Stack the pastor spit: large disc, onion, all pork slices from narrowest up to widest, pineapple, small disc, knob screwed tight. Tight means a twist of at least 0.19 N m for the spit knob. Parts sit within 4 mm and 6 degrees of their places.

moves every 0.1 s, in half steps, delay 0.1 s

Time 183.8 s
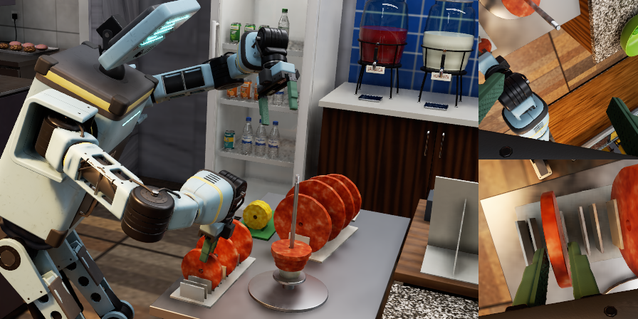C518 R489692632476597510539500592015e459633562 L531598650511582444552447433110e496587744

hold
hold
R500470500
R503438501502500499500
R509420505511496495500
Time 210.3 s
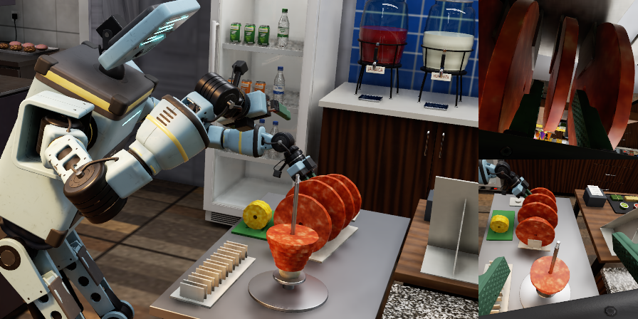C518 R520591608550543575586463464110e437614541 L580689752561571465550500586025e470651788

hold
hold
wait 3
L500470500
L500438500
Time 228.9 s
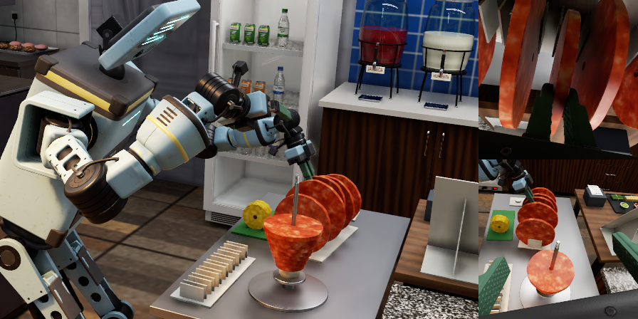C518 R520591607550543575586463464110e437614541 L569669732543587475551500586013e479652773

L516384482486514458500
L511374474485520450500e490502517
L504372468488524446500e491504510
L496376460492526445500
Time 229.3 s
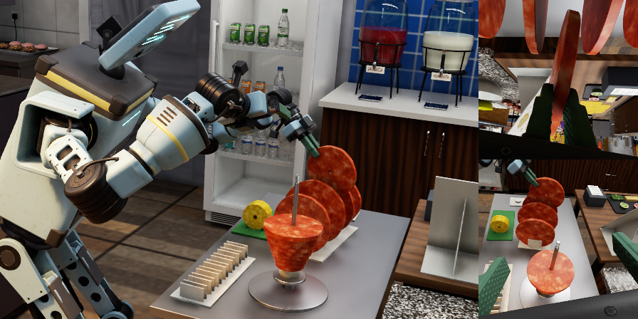C518 R520591608550543575586463464110e437614541 L572644727564567461559490580013e479649777

L489384455494526444500
L480398443497528442500
L475412432500530444500
L472434419505532446500
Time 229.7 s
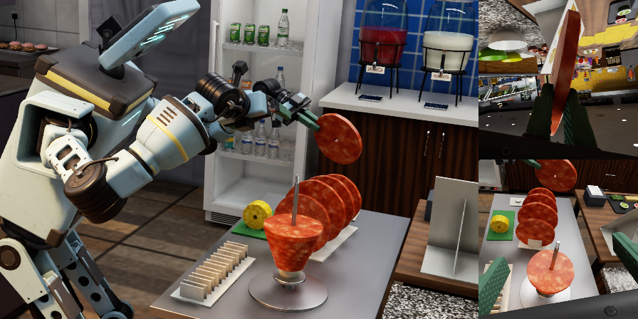C518 R520591608550543575586463464110e437614541 L568617715576531443565461566013e477651778

L470454409509532449500
L469478398513532449500
L466500390517530449500
L463520388522528449500
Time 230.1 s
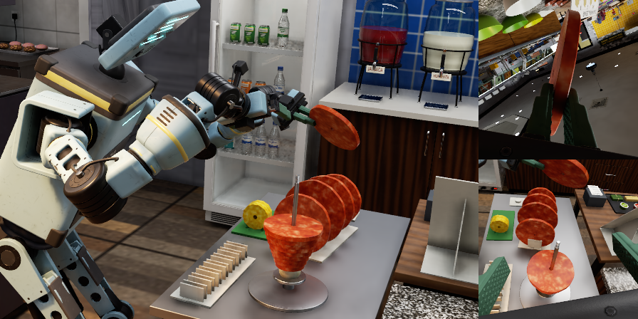C518 R520591607550543575586463464110e437614541 L563611696570511429559435548013e478653774

L457532388525526450500
L453540394525524452500
L447544396527522451500
L441544403528520449500
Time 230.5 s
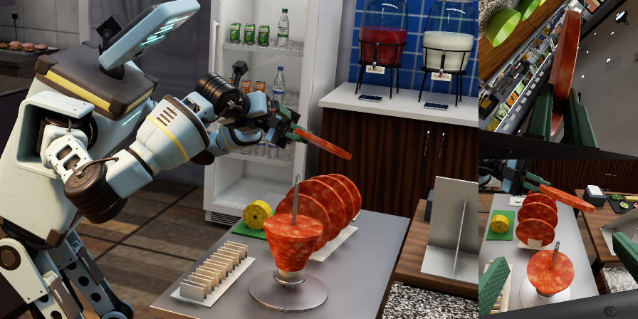C518 R520591607550543575586463464110e437614541 L552620669556502417533407520013e479657767

L436540410526520450500
L444530430521516458500
L455520452515512468500
L475510476507506482500
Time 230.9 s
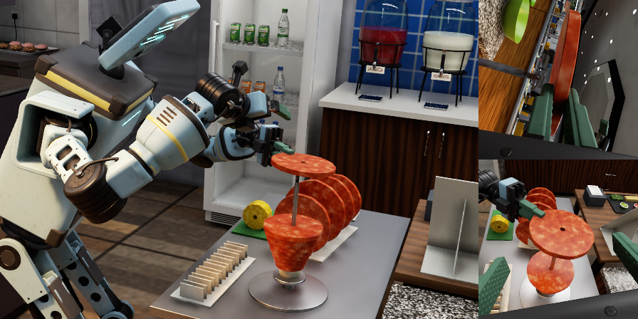C518 R520591607550543575586463464110e437614541 L541626654547501412505400502013e479658764

hold
hold
L500498500
L500502500
L501514502496500500500
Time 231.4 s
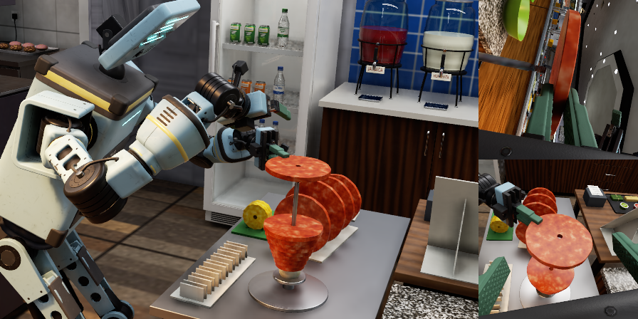C518 R520591608550543575586463464110e437614541 L539627652546501411500400499013e479658763

L502530504
L501540502
L500544500
L500562500
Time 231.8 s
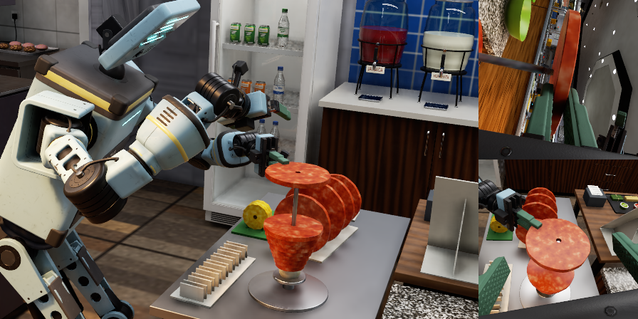C518 R520591608550543575586463464110e437614541 L539633652546500411500400500013e477660764

L501580502
L501592502
L499592503
L498576501
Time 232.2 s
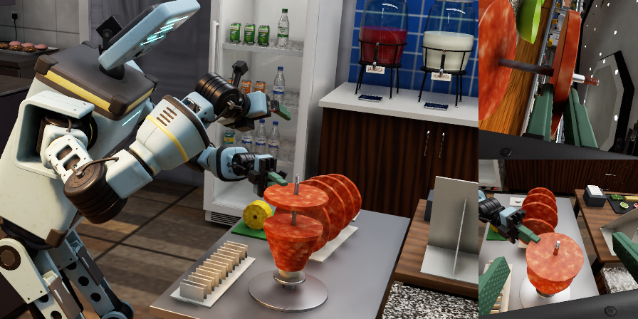C518 R520591607550543575586463464110e437614541 L539650652546500411500400500013e474663767

L501554502500500500514
L501526502502500499507
hold
hold
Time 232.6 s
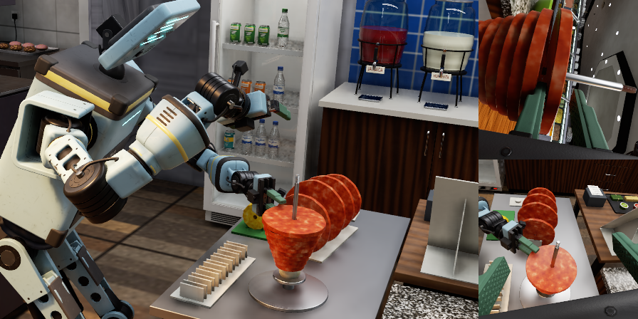C518 R520591607550543575586463464110e437614541 L539662652545500411500400500027e474663768

hold
hold
L487498521
L478498544499500503512
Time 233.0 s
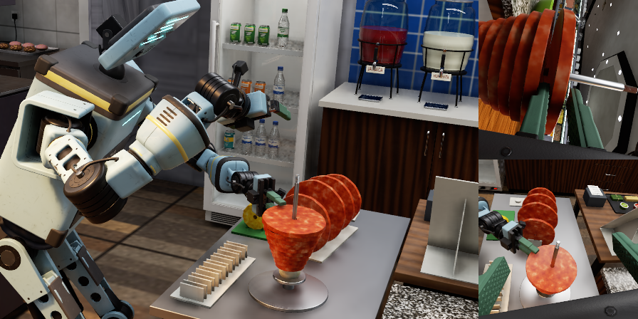C518 R520591607550543575586463464110e437614541 L539662653545500411500400499020e473663768

L484498564497496514500
L497500575497492528500
L515496591494486542500
L532492610490480554500
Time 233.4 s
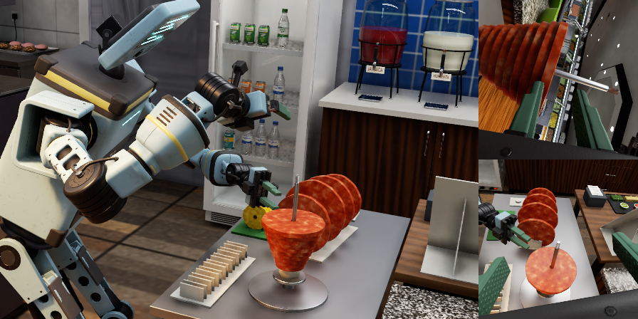C518 R520591608550543575586463464110e437614541 L537662668549505413515401502032e467664778

L538492621488476559500
L541492626488474559500
L543494625489472557500
L544494625489468555500
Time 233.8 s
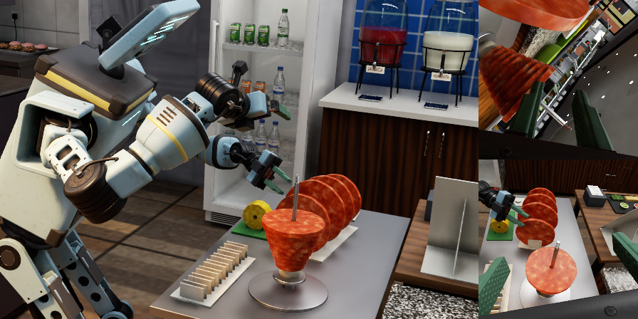C518 R520591608550543575586463464110e437614541 L545661695558522422554418517032e458662789

L547498626488466553500e491458545
L547500626488466553500
L548504627488462553500
L549512625487460551500
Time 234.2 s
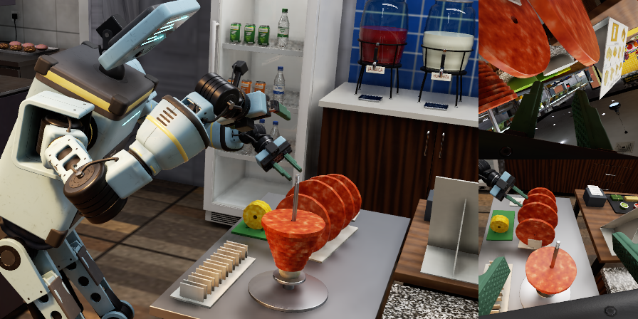C518 R520591607550543575586463464110e437614541 L555660722563541434575448540032e456653799

L551520624489458550500
L554526621490456548500
L557536619490452543500
L558542610490452539500
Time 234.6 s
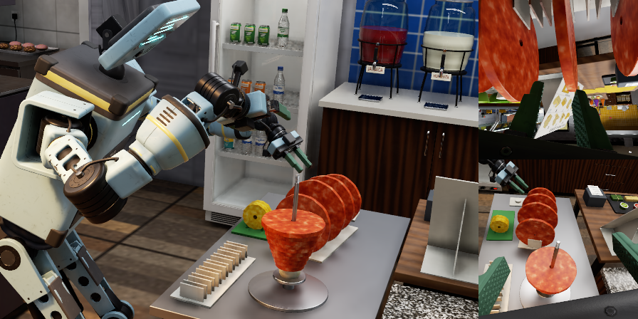C518 R520591607550543575586463464110e437614541 L566665749563559450571481568032e458646802

L550540592492456532500
L537532567494466522500
L522520536498480512500
hold
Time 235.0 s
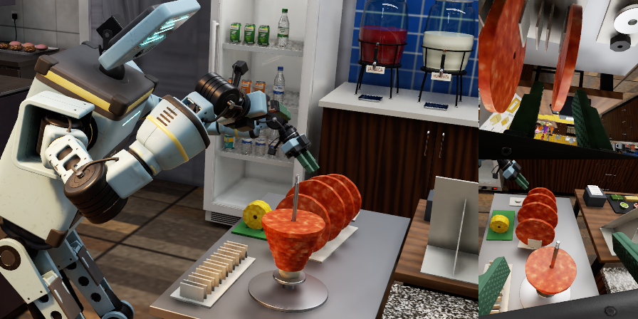C518 R520591608550543575586463464110e437614541 L576673767561570463551500586032e465644798

hold
L500500500
L502504499
L517520493
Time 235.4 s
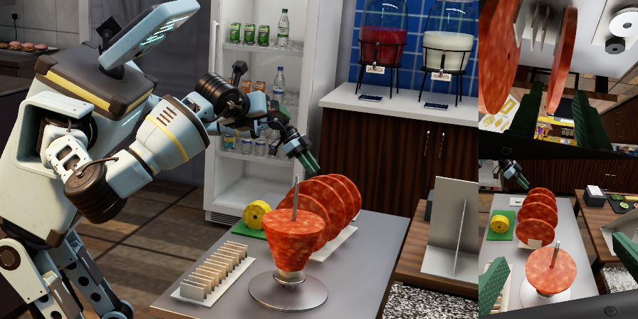C518 R520591607550543575586463464110e437614541 L576674767561571465550500587032e466644797

L532536484
L537540480
L532534482
L518520490
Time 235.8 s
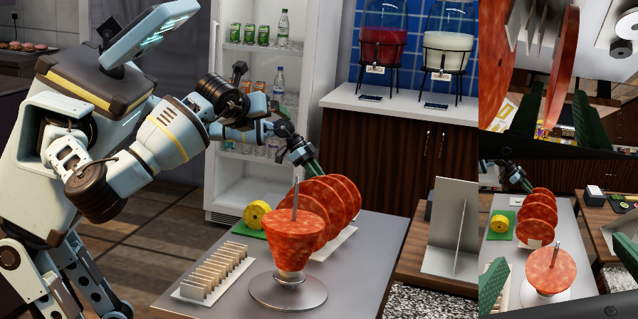C518 R520591607550543575586463464110e437614541 L582681764561571464550500586032e471646791

L506506498
L501500502500500500500
L500500500500500500468
hold
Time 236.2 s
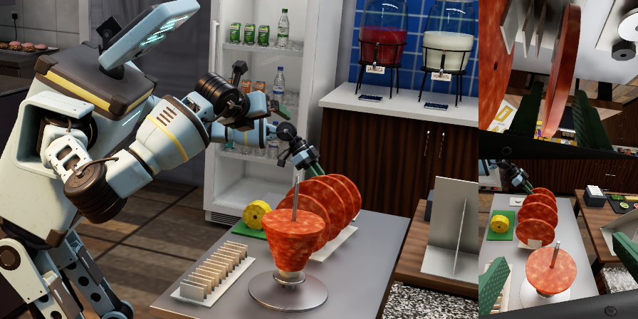C518 R520591608550543575586463464110e437614541 L584683763561571464550500586032e473647789

L502500499
hold
hold
hold
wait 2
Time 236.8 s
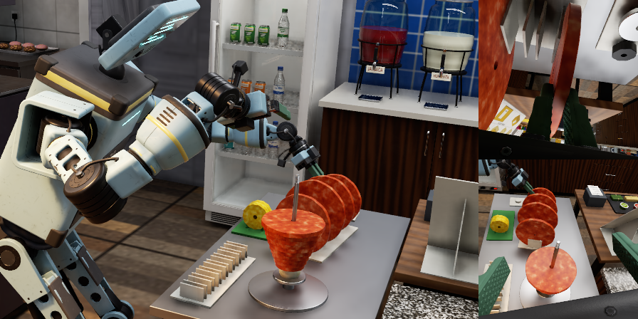C518 R520591607550543575586463464110e437614541 L584683763561571464550500586013e473646788

L500470500
L500438500
L503414501
L502414499501502493500
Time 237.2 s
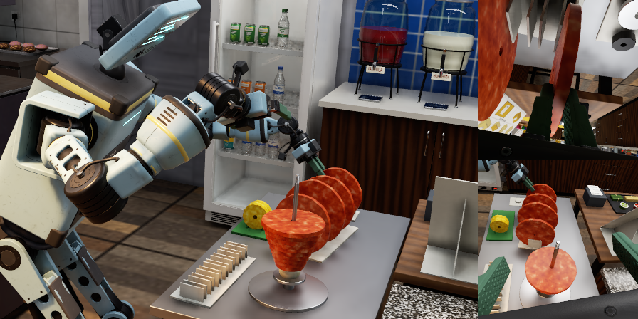C518 R520591608550543575586463464110e437614541 L584675763560572465550500586013e474644790

L504410483508512477500
L504412464515522463500
L493414433518530455500
L479416411521536452500
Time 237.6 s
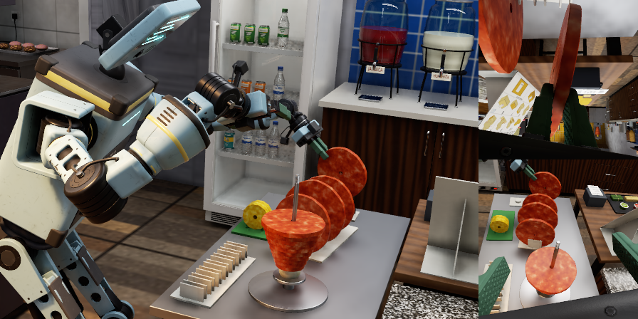C518 R520591608550543575586463464110e437614541 L584656758569562463558483579013e473640793

L469424398519538453500
L465430391519538453500
L458436387519536453500
L455442389517536454500
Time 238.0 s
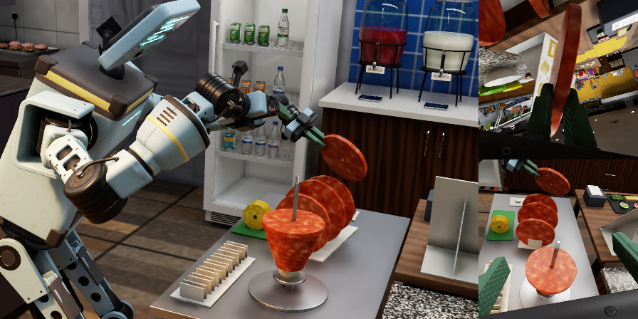C518 R520591608550543575586463464110e437614541 L578639735576543451565449556013e470641795

L451448386515536454500
L448454383515534454500
L445458382515532452500
L444464383515532452500
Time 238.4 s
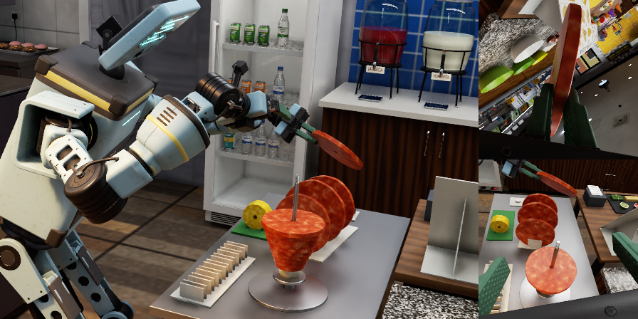C518 R520591608550543575586463464110e437614541 L567628710573524436554422532013e471644792

L442474384515530454500
L439478382513528455500
L438488381512528456500
L440498384511526459500
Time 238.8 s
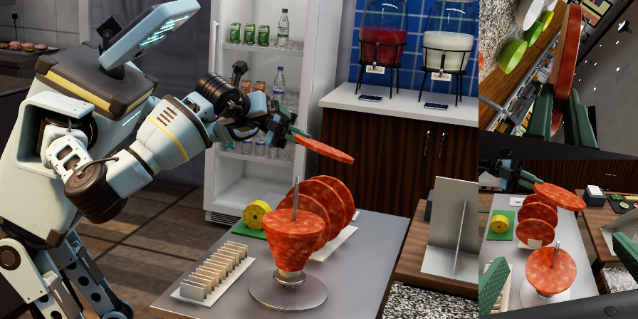C518 R520591608550543575586463464110e437614541 L554623684563509423528405512013e475648784

L441510386510524463500
L442516390508524468500
L451520406506520478500
L463518433503514488500
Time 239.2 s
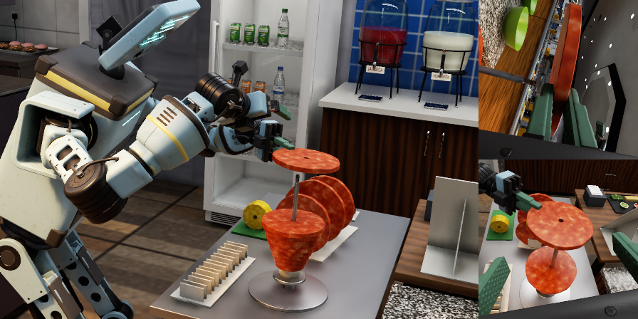C518 R520591607550543575586463464110e437614541 L542625660549501413504400501013e480652773

L479510466
L493502490
L498498501497500499500
hold
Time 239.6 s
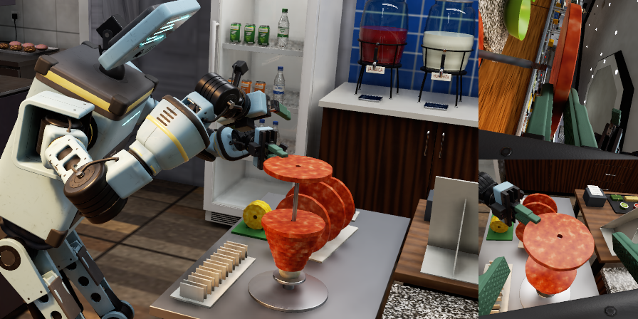C518 R520591608550543575586463464110e437614541 L538628653545501411501400499013e481653768

L500500500
L500508500497500497500
L500520500
L500532500
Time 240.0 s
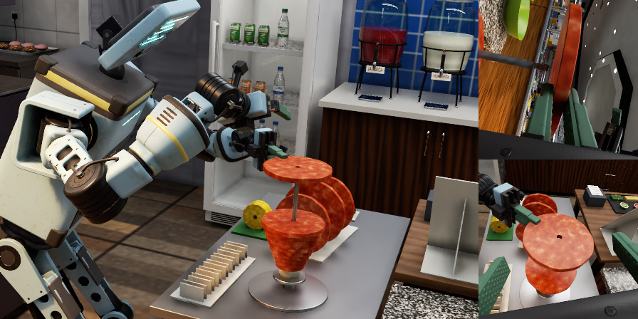C518 R520591607550543575586463464110e437614541 L538629653545500411500400500013e481654768

L500540500
L500554500498500501500
L500568500
L501582502
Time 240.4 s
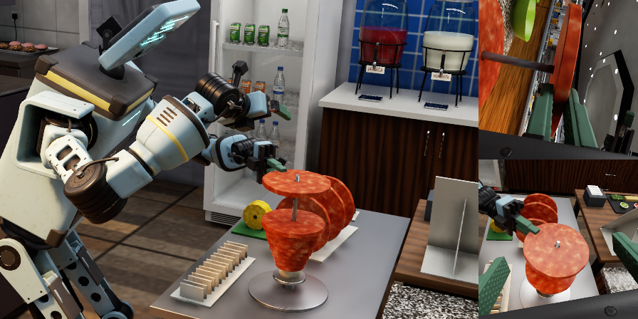C518 R520591607550543575586463464110e437614541 L538640653545500411500400500013e478657768

L498588501
L498576501
L500552500500500500515
L501526502500500500507
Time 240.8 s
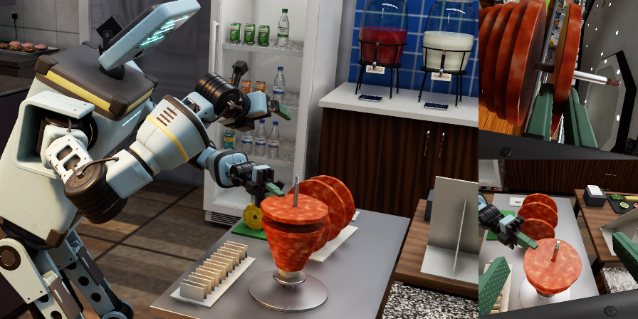C518 R520591607550543575586463464110e437614541 L538657653545500411500400500013e474662769

hold
hold
hold
hold
L489498520
